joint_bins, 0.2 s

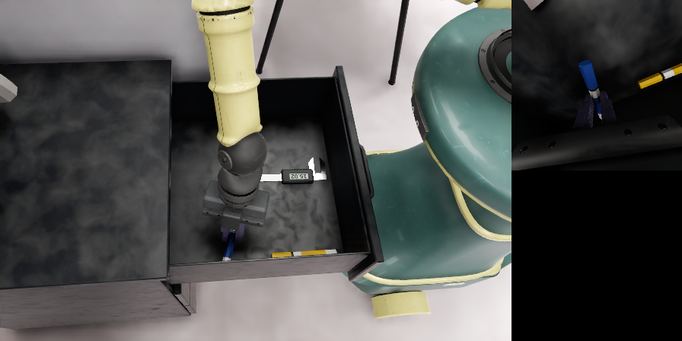R joints 25 85 29 112 33 -17 53, 449 83 41, 9 33 -94, -96 27 0, 14. Torso joints 506. Camera 458 307 803, -8 -43 -90, -100 8 5

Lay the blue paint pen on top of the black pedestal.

125 102 125 137 139 142 129 0 128
